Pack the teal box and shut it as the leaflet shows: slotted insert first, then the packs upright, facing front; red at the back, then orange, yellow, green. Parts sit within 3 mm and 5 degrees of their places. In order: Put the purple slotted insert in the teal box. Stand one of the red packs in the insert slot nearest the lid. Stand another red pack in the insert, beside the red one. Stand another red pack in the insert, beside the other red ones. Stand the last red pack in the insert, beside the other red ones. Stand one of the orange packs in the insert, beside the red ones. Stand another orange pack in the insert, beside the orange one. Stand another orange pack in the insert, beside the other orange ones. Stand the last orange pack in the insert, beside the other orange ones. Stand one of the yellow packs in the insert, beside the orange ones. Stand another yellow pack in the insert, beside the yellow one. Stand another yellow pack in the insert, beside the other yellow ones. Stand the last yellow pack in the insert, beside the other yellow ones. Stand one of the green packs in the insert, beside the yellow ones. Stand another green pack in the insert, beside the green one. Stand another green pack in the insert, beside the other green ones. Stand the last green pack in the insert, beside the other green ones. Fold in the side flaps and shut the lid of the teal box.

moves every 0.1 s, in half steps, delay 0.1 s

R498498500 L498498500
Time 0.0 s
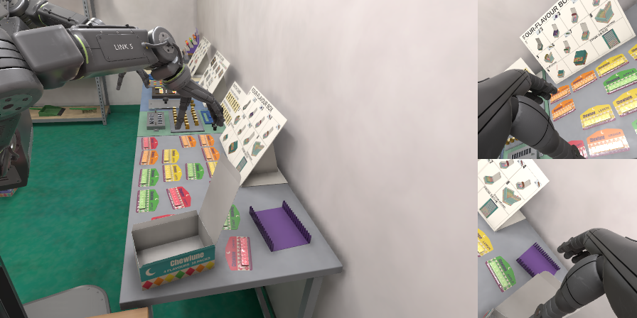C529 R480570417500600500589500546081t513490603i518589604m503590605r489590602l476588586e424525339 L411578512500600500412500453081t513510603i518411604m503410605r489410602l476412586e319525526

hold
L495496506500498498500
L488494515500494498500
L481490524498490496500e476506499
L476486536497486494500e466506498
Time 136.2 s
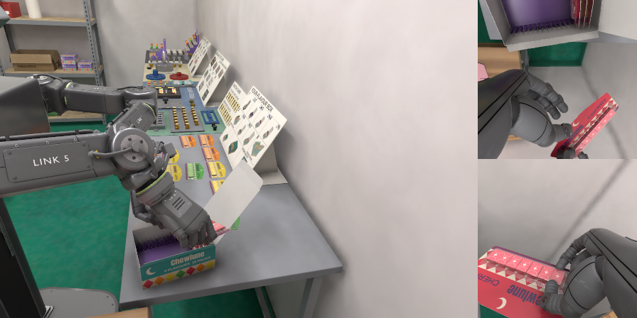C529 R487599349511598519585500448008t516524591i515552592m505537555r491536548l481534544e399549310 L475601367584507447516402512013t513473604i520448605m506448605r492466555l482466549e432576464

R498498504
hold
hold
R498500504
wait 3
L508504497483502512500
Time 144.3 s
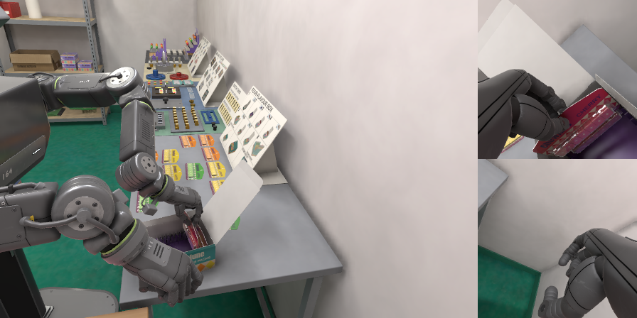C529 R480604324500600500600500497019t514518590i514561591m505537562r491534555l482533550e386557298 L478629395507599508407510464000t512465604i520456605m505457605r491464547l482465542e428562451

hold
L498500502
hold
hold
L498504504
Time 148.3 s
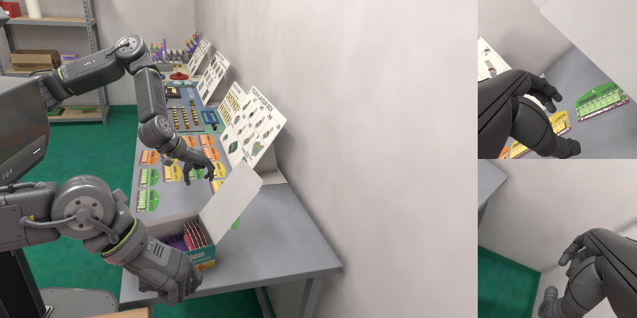C529 R480604324500600500600500497019t514518590i514561591m505537562r491534555l482533550e386557297 L479622435507599509407510463050t512496605i518425606m505443599r492467555l482468550e424546484

Li496489498m501515472
hold
Lm500502494
Lm500500495
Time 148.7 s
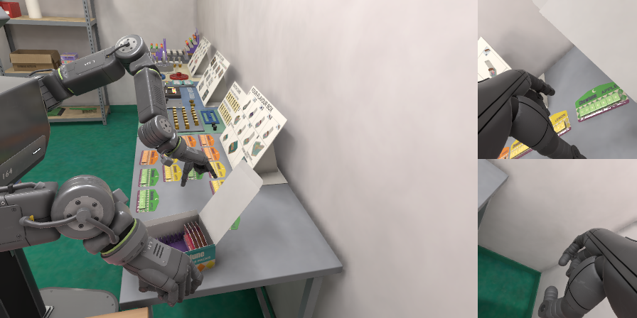C529 R480604324500600500600500497019t514518590i514561591m505537562r491534555l482533550e386557297 L479622435507599509407510463060t513510603i513411604m505463567r492467555l482468550e424546484

Lm500500496
Rt500499504i500503505m500500504
Rt501491511i501512512m499504519
Rt500481514i503521513m499523537
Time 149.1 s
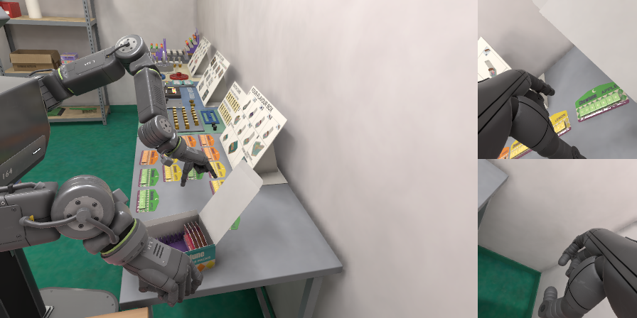C529 R480604324500600500600500497021t514517593i514563595m505537565r491534555l482533550e386557297 L479622435507599509407510463061t513510603i513411604m505463562r492467555l482468550e424546484

Rt500476509i503520507m500543536
Rt499481502i504512501m501546521
Ri504507499m501529505
Rt499496499m501515500
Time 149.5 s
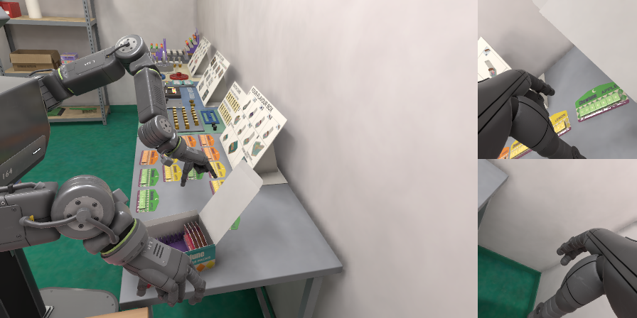C529 R480604324500600500600500497081t513491604i518587605m505584605r491534555l482533550e386557297 L479622435507599509407510463061t513510603i513411604m505463562r492467555l482468550e424546484

hold
hold
L498500502498500500500
L494506495494498503500
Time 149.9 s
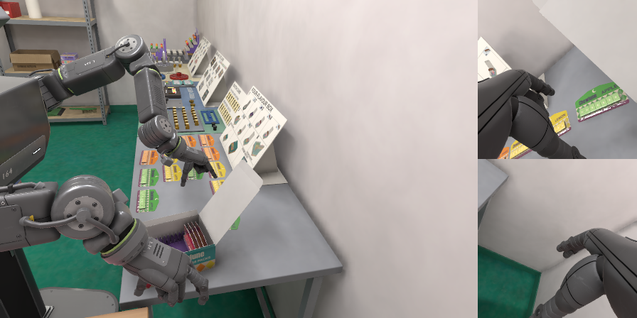C529 R480604324500600500600500497081t513490603i520590604m505590605r491534555l482533550e386557297 L479622435507599509407510463061t513510603i513411604m505463562r492467555l482468550e424546484

L489512487487498507500
L485520476479496512500
L480526467468494515500
L475530457460492520500
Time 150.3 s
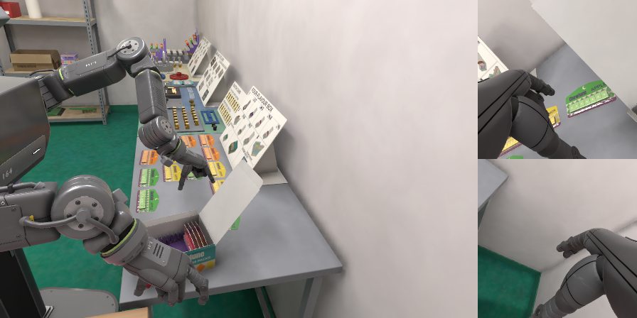C529 R480604324500600500600500497081t513489603i520590604m506590605r491534555l482533550e386557297 L477625431502600500408502461061t513510603i513411604m505463562r492467555l482468550e425547484

L470530448453488525500e511552527
L466526442445486528500e511562531
L467522438436480531500e508570537
L469512434429476536500e503572541
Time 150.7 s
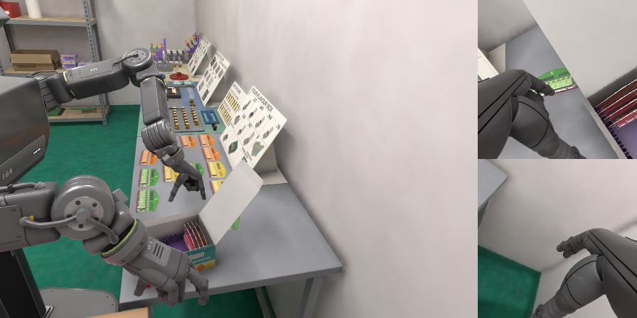C529 R480604324500600500600500497081t513489603i520590604m506590605r491534555l482533550e386557297 L471630420488595470413476458061t513510603i513411604m505463562r492467555l482468550e426556488

L475502437423470540500e501584542
L484488442417464543500e495586548
Re506498503 L497474455410456544500e486594555
L515460472406448548500e478602556
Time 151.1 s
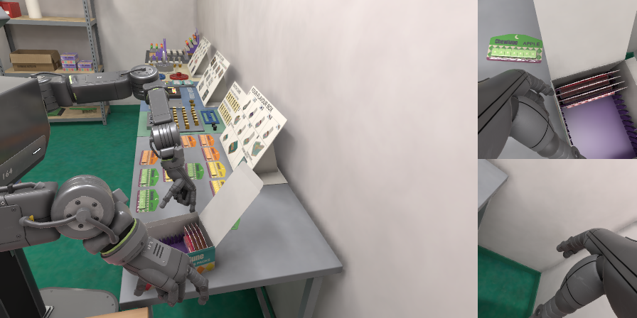C529 R480604324500600500600500497081t513489603i520590604m506590605r491534555l482533550e386557297 L467629406479559422436432465061t513510603i513410604m505463562r492467555l482468550e426573498

L536448498402440549500e467604561
L561444533400432551500e454602565
L582444576400424551500e442600568
L601448622398416551500e430596569
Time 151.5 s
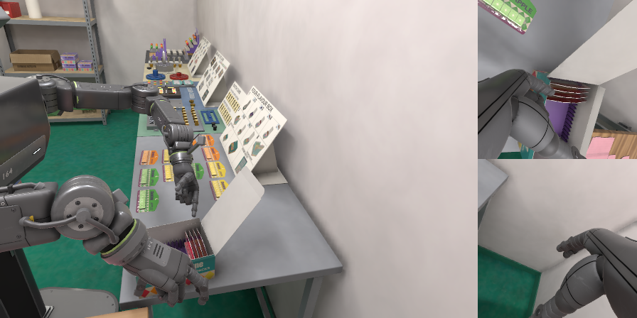C529 R480604324500600500600500497081t513489603i520590604m506590605r491534555l482533550e386558297 L476619406502508400466406492061t513510603i513411604m505463562r492467555l482468550e422586506

L611460676398408551500e417590571
L611476728398400549500e405578572
L601494781401394543500e395566573
L577508829405388538500e387550570
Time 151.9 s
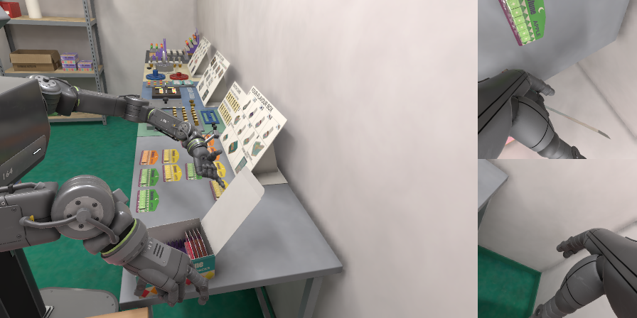C529 R480604324500600500600500497081t513489603i520590604m506590605r491534555l482533550e386557297 L500611446566458438487412545061t513510603i513411604m505463562r492467555l482468550e403604523

L543518869410384530500
L502520895413380522500
L454512905420378513500
L413494899425376502500e391468556
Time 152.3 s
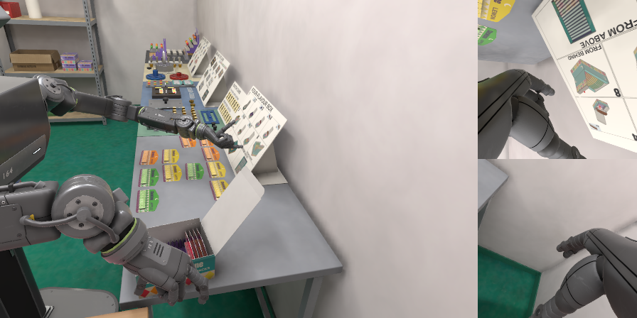C529 R480604324500600500600500497081t513489603i520590604m506590605r491534555l482533550e386557297 L505614508590458511462436567061t513510603i513411604m505463562r492467555l482468550e387608532

L409452826421392483500e424484532
L449414687409424453500e481542486
L492396568399454428500e535596440
L506402515395470416500e565622403
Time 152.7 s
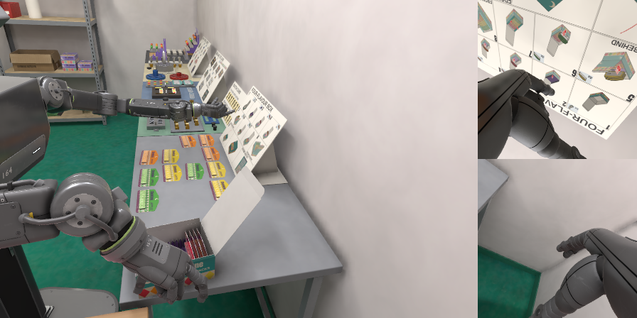C529 R479603324500600500600500497081t513489603i520590604m506590605r491534555l482533550e386557298 L493602560556475579418489556061t513510603i513411604m505463562r492467555l482468550e374611535

L496424514395474414500e578622378
L477460528393472417500e582610358
L459488542402462424500e592588341
L440476554442438447500e608548343
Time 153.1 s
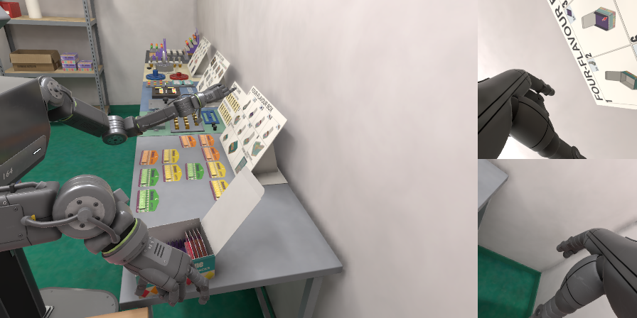C529 R480604324500600500600500497081t513489603i520590604m506590605r491534555l482533550e386558298 L491594564539505592421553530061t513510603i513411604m505463562r492467555l482468550e384626520

L417440559486410484500e621500359
L386410562504388519500e629456378
L350408560496376538500e629420394
L314448576469380545500e617396423
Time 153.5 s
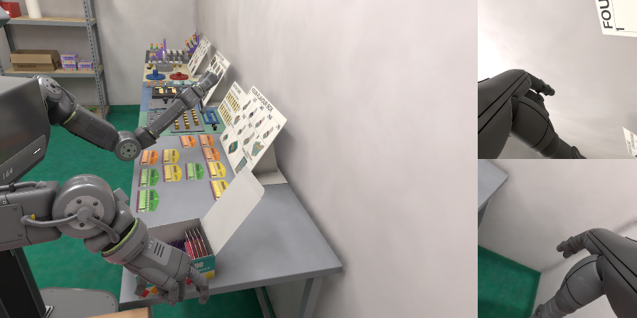C529 R480604324500600500600500497081t513489603i520590604m506590605r491534555l482533550e386557298 L473584576486515598424562480061t513510603i513411604m505463562r492467555l482468550e403629496

L298522612436402533500e589388476
L303598637412428512500e557392527
L325654627400452493500e534400556
L359684589396470480500e519406563
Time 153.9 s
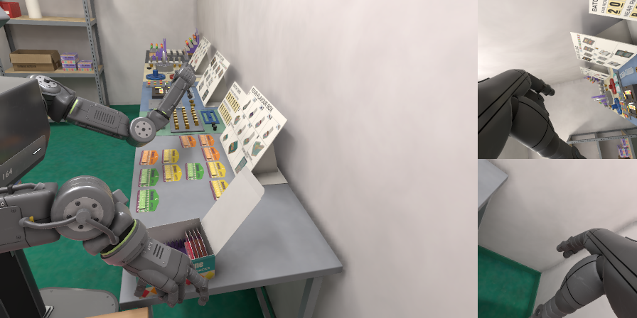C529 R480604324500600500600500497081t513489603i520590604m506590605r491534555l482533550e386557297 L433595598433546558446523419061t513510603i513411604m505463562r492467555l482468550e421608492

L399688541397484470500e511410562
L428646512411494466500e509394559
L441576503433500468500e506372557
L449522502453504474500e497364548
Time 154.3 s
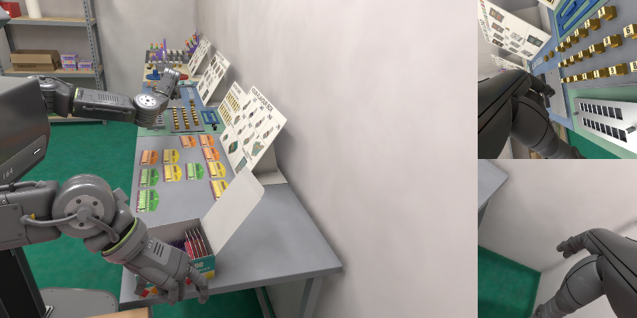C529 R480604324500600500600500497081t513489603i520590604m506590605r491534555l482533550e386558297 L418622603439577521453487413061t513510603i513411604m505463562r492467555l482468550e423595500

Re504492502 L458504497462510480500e485366547
L475508489466516480500e475376543
L494516481468520478500e465386540
L513516473470524479500e458396537
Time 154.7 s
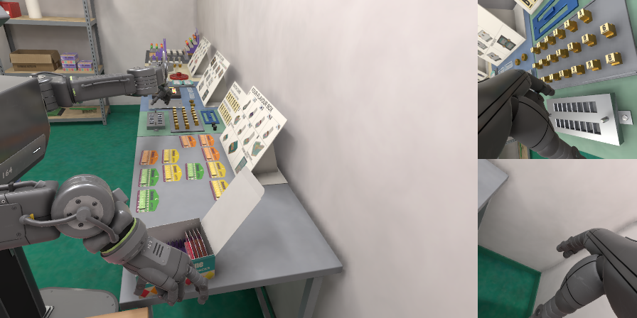C529 R480604324500600500600500497081t513489603i520590604m506590605r491534555l482533550e386557298 L412625601453588503443472423061t513510603i513411604m505463562r492467555l482468550e419566510

L530514467472528477500e452406535
L542508465477532475500e448416532
L553502462481534474500e446426528
L559494462485534474500e447438526
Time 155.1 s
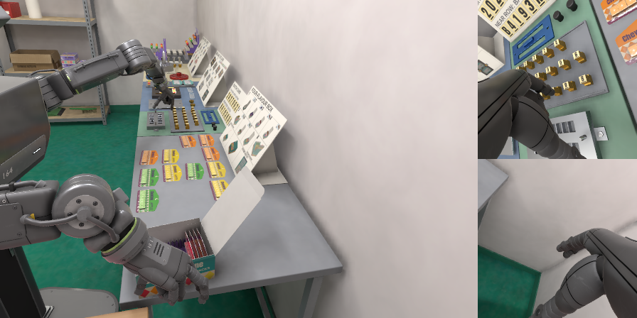C529 R480603324499600500600500497081t513489603i520590604m506590605r491534555l482533550e386557298 L418628595465593497428471437061t513510603i513411604m505463562r492467555l482468550e413553515

L563488463489534473500e447446524
L563480463493532473500e449454522
L560476465495530475500e451462521
L558472466497528475500e456468517
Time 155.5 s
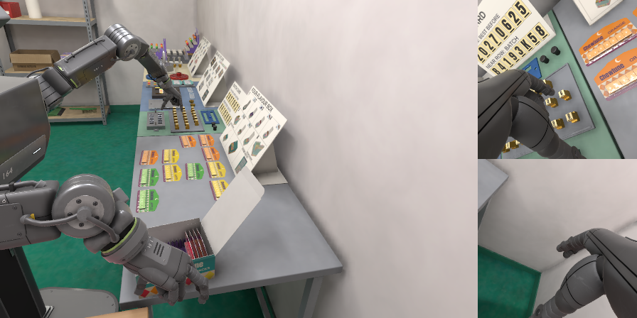C529 R480604324499600500600501497081t513489603i520590604m506590605r491534555l482533550e386557298 L431626589479598497412480456061t513510603i513411604m505463562r492467555l482468550e403543519

L554468470499526478500e460474518
L547468475500522480500e466480514
L539470478500520482500e470486513
L532474482500516484500e477490509
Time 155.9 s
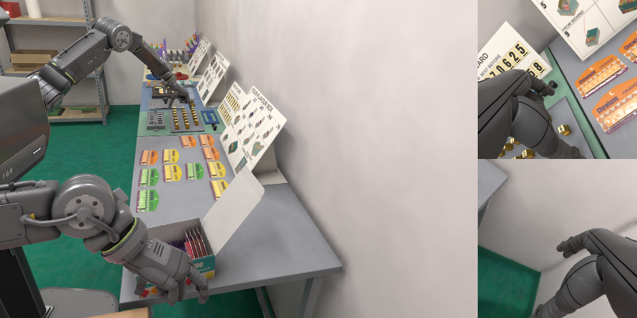C529 R480604324500600500600500497081t513489603i520590604m506590605r491534555l482533550e386557298 L441621584492600499405492470061t513510603i513411604m505463562r492467555l482468550e395537522

L526478485501512488500e481492508
L517482490501508490500
L509488493
hold
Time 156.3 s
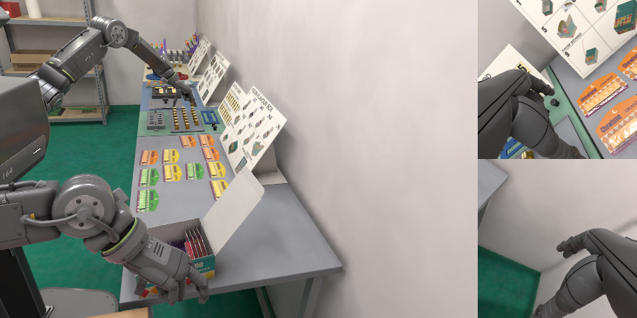C529 R480604324500600500600500497081t513489603i520590604m506590605r491534555l482533550e386557298 L446617581499600500403499478061t513510603i513411604m505463562r492467555l482468550e391535524

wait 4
L498498498
hold
hold
hold
R494498519t500502501i500497501m500497500 L502502498t500493501i500503501
R487496543500498500500t500508501i500492501m500491500 L508508497t500490498i500508501
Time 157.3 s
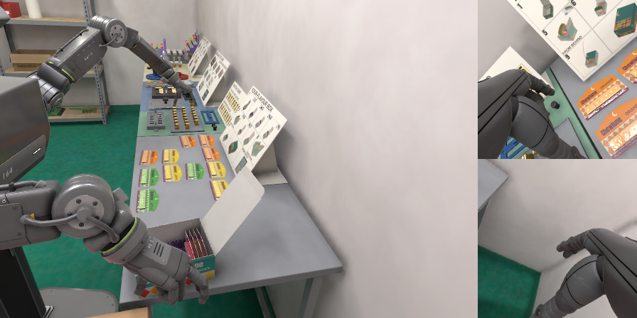C529 R480604324500600500600500497081t513489603i520590604m506590605r491534555l482533550e386557298 L446617581500600500402500478061t513510603i513411604m505463562r492467555l482468550e391535524

R479492580t500512501i500489501m500487500 L520520498t499487493i499511497
R471488611500496500500t500511501i500488500m500488500 L532530500t500487487i500512491
R467486633500492498500i500489500m500488500 L542542499t500489489i500512487e540546501
R463486645502486498500t500504499i500489500m500488500e535466532 L551552498t500489493i500510490e553558494
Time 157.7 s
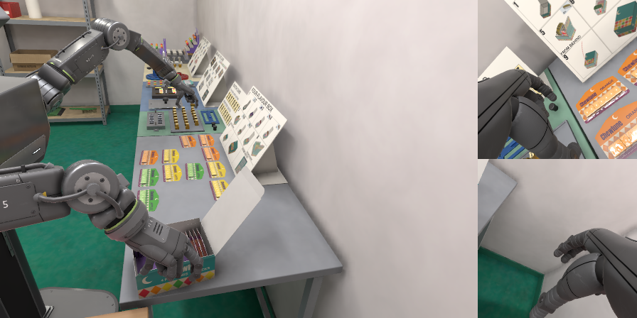C529 R477602336500600500600500499065t513500606i520578605m505577605r491534555l482533550e388555299 L450620581500600500402500478039t513495597i513424601m505463562r492467555l482468550e394538524

R463486647502484498500t500504498i500488500m500488500e540462541 L555560498t501491497i501510495e561572491
R461486647502482498500t500508499i500488500m500488500e547462548 L553566498500502498500t500499499i500501498e562582489
R461486649502480498500t500510500i500488500m500488500e550464554 L547572497t500496499i500504499m500500499r500499499l500499499e556586488
R461486649502478496500t500512500i500489500m500490500e553464562 L539572496t500498500i500503500m500500501r500499500l500499500e548588487
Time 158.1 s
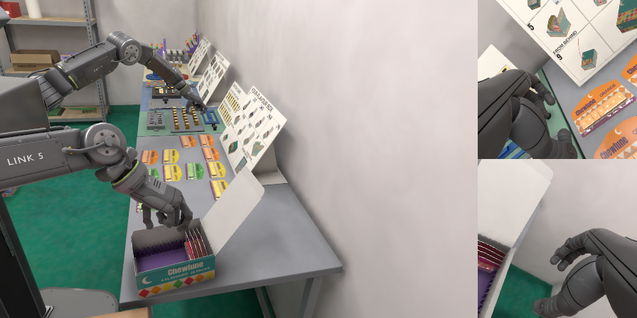C529 R470600366502600500600498509039t513509604i520561606m505560605r491534555l482533550e397547308 L461632581499600499402499478023t514485590i513435591m505463562r492467555l482468550e406554522

R461486649502478496500t500511500i500494500m500495500e554464573 L527566497m500500501e535578490
R461486649502478496500t500511500i500497500m500497500e555466581 L516556498t500502500i500500501r500500501e523566493
R461484649502478498500t500501499i500498499m500498499e554468589 L508542497t500498499i500504499m500500499r500500499l500500499e515548494
R461486647502478498500t500505499i500496499m500495499r500500499l500500499e551470596 L502528496t500501500i500501500m500500499r500501500l500501500e511534495
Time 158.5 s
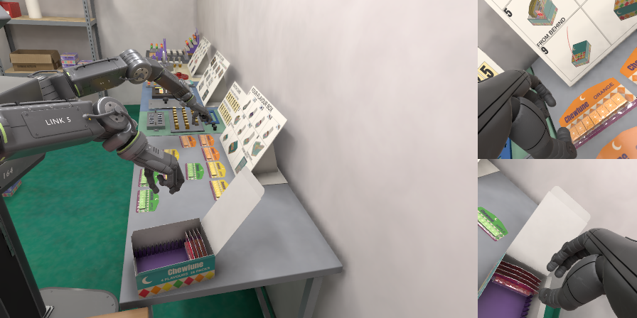C529 R464598390504600501598496520020t513521605i520553606m505553605r491534555l482533550e404542318 L465643580500600499402499479019t514483590i514438591m505463563r492466555l482467550e411564521

R461486647502480496500t500504500i500499500m500499500r501500500l500499500e547474604 Lt500499500i500502499
R461486645502482496500t500504500i500499500r500500499e542478609 L498504498t500500501i500499501r500500501
R464484643502484496500t500509498i499497499m500498499r500500498l500500499e536482613
R465486633502486498500t499500500i500501500m500501500r500500501l500501500e530486610
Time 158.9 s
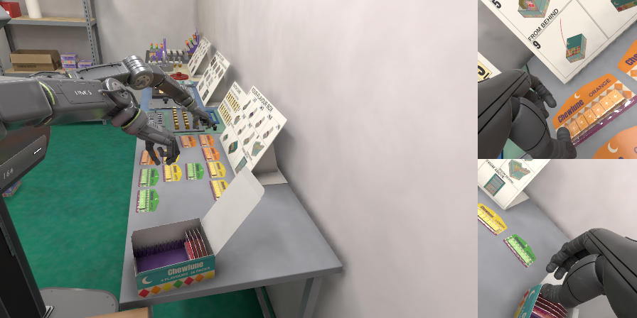C529 R458595417505600501594495532013t513525604i520551605m505551605r492534555l482533550e412536337 L466647580500600500402500479018t514482590i514440591m505463562r492467555l482468550e412568520

R472488607502490498500t500499501r500500501l500500501e520492591
R479492576l500500501e513496566
R488494539
Ri500501500
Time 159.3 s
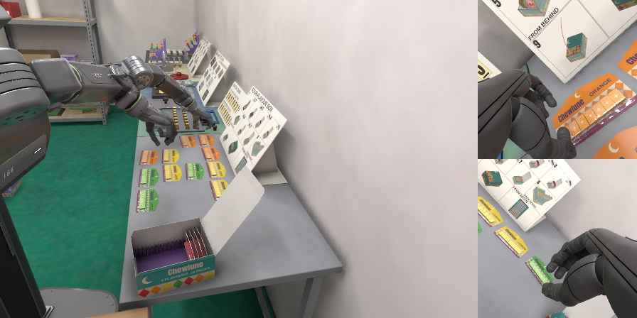C529 R453593438506600502592494538012t513526605i520551605m505551605r492534555l482533550e416534354 L466647581500600500402500479018t514482591i514439592m505463562r492466556l482468550e412568520

hold
hold
hold
R498500500
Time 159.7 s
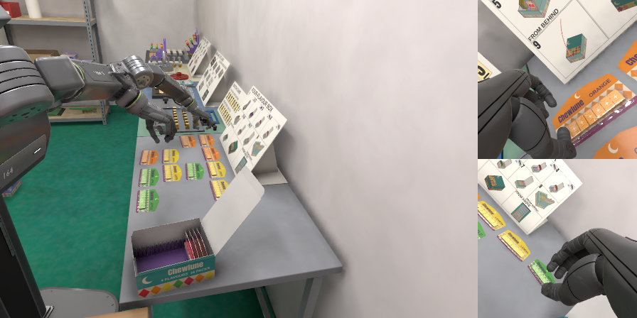C529 R452593440506600503592493539013t513526605i520552605m505552605r492534555l482533550e416534356 L466647580500600500402500479018t514482591i514439592m505463562r492466556l482468550e412568520

hold
hold
L496496496
hold
hold
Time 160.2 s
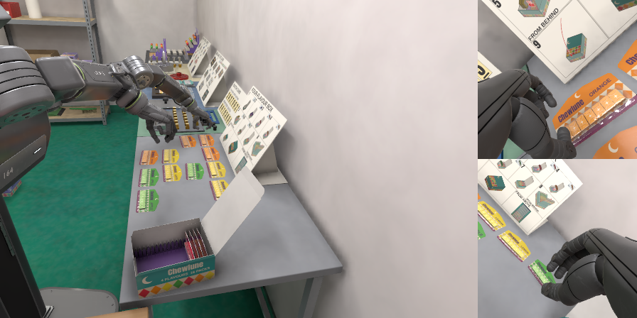C529 R452593440506600503592493539013t513526605i520552605m505552605r492534555l482533550e416534356 L466647580500600500402500479018t514482591i514439592m505463562r492466556l482468550e412568520

R498498498 L498496498
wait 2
L498510498
L498522498e507532491
L498532498e509544493
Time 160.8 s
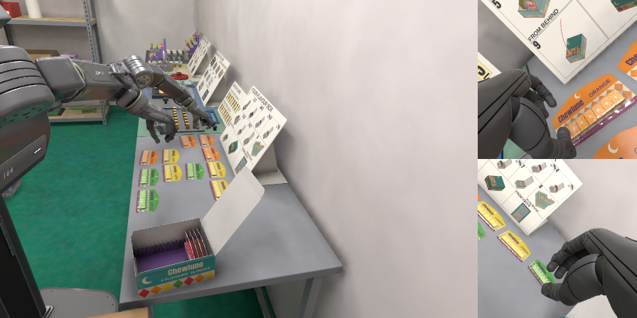C529 R452593440506600503592493539013t513526605i520552605m505552605r492534555l482533550e416534356 L466647580500600500402500479018t514482591i514439592m505463562r492466556l482468550e412568520

L498536498e511550491
Re502502502 L498536498e507550493
L498534498e503548492
L498528498e501542494
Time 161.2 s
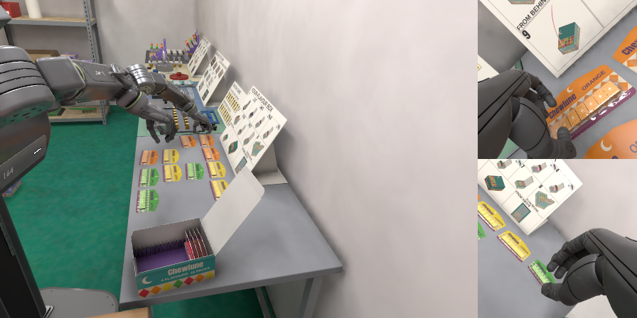C529 R452593440506600503592493539013t513526605i520552605m505552605r492534555l482533550e416534356 L466655580500600500402500479018t514482591i514439592m505463562r492466556l482468550e414578519

L498522498t500497500i500503500e498534496
L496514498t501495500i501505500e498524496
L496508498i501505500e498518496
Li501505500
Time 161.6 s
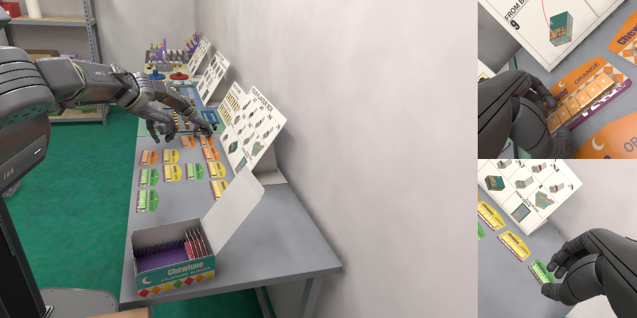C529 R452593440506600503592493539013t513526605i520552605m505552605r492534555l482533550e416534356 L466659580500600500402500479014t514480591i514442592m505463562r492466556l482468550e414582518

Lt500498500i500505500
Lt500498500i500505500
Lt500501500i500501500
Lt500498498i500503498m500500499r500500499l500499499
Lt501494497i501506497m500500497r500500497l501500498
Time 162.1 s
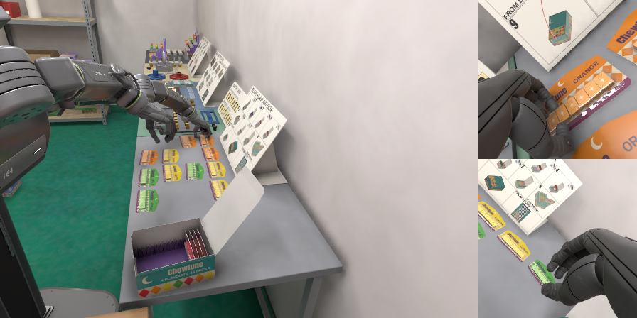C529 R452593440506600503592493539013t513526605i520552605m505552605r492534555l482533550e416534356 L466659580500600500402500479009t514477591i515447591m505464562r492466556l482468550e414583518

Lt501493497i501507497l501500498
Lt501493498i502508498m500500497r500500498l501500498
Lt501493497i502508497m500500497r500500498l501500498
Lr500500498l500500498
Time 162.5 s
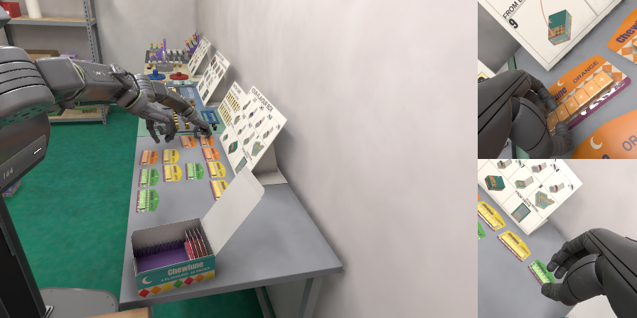C529 R452593440506600503592493539013t513526605i520552605m505552605r492534555l482533550e416534356 L466659580500600500402500479008t515476590i516448591m505463558r492466553l483467548e414583518

L498500498500498500500m500500497r500500498l500500498e506522485
Le511542475
L498500498t500493497m500500498r500500498l500500498e509560471
Le503566474
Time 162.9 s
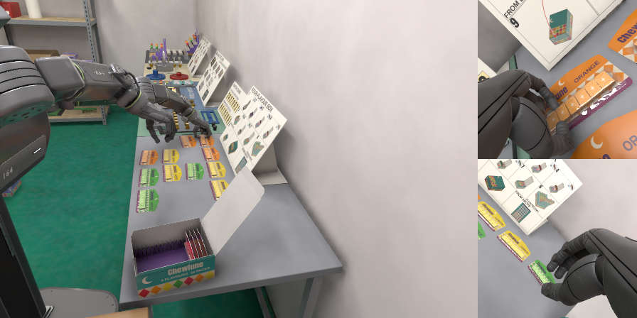C529 R452593440506600503592493539013t513526605i520552605m505552605r492534555l482533550e416534356 L466659581500600500403500478008t515476590i516448591m505463555r492466551l482467546e415585516

Lm500499498r500499498l500499498e495570477
Le488568485
Le479568490
Le472566499
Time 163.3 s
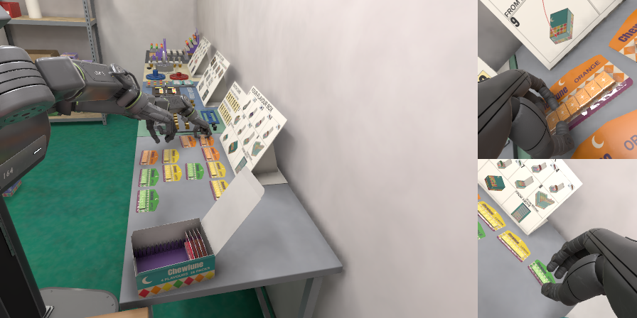C529 R452593440506600503592493539013t513526605i520552605m505552605r492534555l482533550e416534356 L466659581500600500403500478008t515476590i516448591m505463553r492466548l482466543e415600512

Li500509496r499499499l500499500e465562504
L498500496e460556512
Le456550517
Le451544525
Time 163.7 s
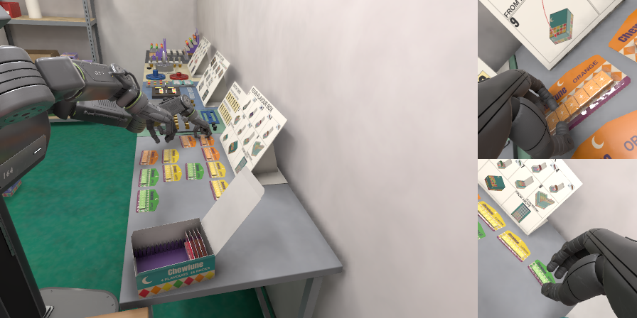C529 R452593440506600503592493539013t513526605i520552605m505552605r492534555l482533550e416534356 L466659581500600500403500478008t515476590i515448591m505462553r491465548l482465543e410608512

Le446536530
Le444526534
Le443518538
L496500498500500498500e445508542
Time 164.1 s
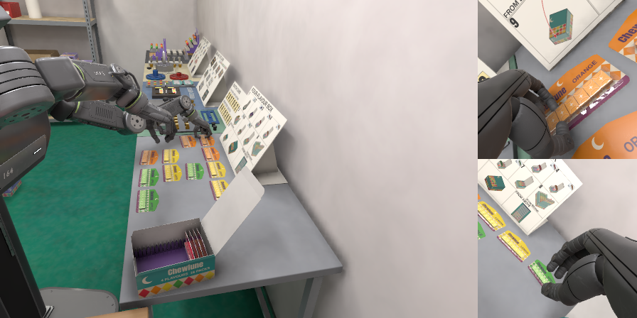C529 R452593440506600503592493539013t513526605i520552605m505552605r492534555l482533550e416534356 L466659581500600500403500478008t515476590i515448591m505462553r491465548l482465543e402615517

L496496496e449500545
L496480496e464494532
L497456492
L495418477
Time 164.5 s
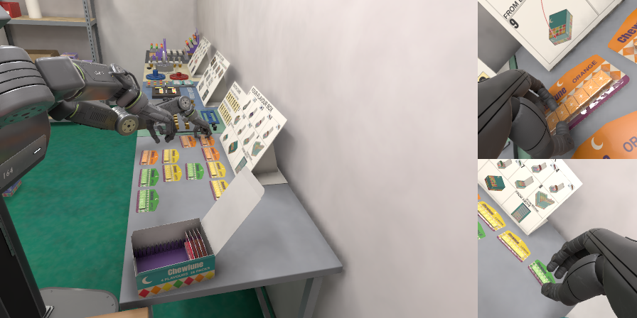C529 R452593440506600503592493539013t513526605i520552605m505552605r492534555l482533550e416534356 L466658580499600501403500478008t515476590i515448591m505462553r491465548l482465543e392616523

L493396453500500498500e467514510
L487398420503494488500e430534514
L485416388507488477500e396546514
L481438363512484467500e378548510
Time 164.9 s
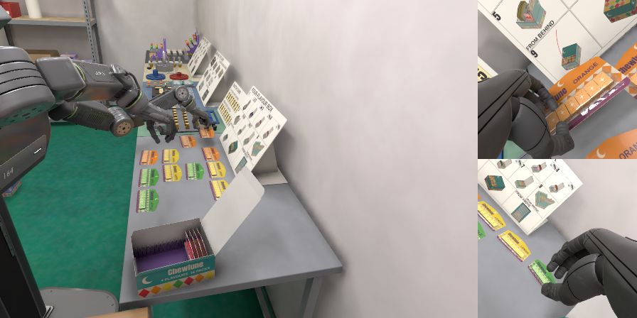C529 R452593440506600503592493539013t513526605i520552605m505552605r492534555l482533550e416534356 L466642574502600502403503476008t515476590i515448591m505462553r491465548l482465543e385620525

L481454349512482461500e393556488
L479464347515482457500
L481470349517482454500
L480472355520482452500
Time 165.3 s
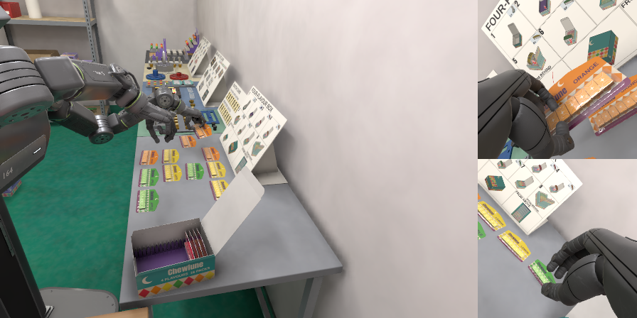C529 R452593440506600503592493539013t513526605i520552605m505552605r492534555l482533550e416534356 L463633549523596513409526467008t515476590i515448591m505462553r491465548l482465543e366630523

L480474357522482452500
L480474357524484450500
L480474357526488451500
L478476357528492451500e452546372
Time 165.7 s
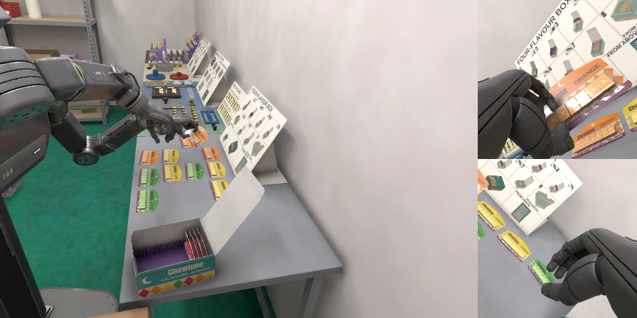C529 R452593440506600503592493539013t513526605i520552605m505552605r492534555l482533550e416534356 L461628521550581532428559464008t515476590i515448591m505462553r491465548l482465543e357648497

L478476359528494451500e448526410
L478478357528498451500e449510452
L480480357528504449500e465502486
L480480355528508449500e479500494
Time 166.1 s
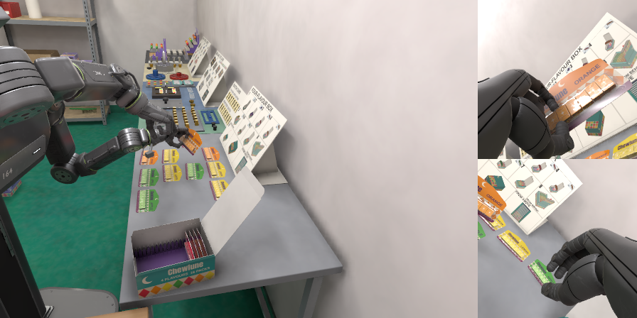C529 R452593440506600503592493539013t513526605i520552605m505552605r492534555l482533550e416534356 L458624499567560545447580472008t515476590i515448591m505462553r491465548l482465543e350651486

L478480355526512451500e492502485
L476480354524514452500e505504476
L476478354521516454500e527504491
L474476356519514458500e546504499
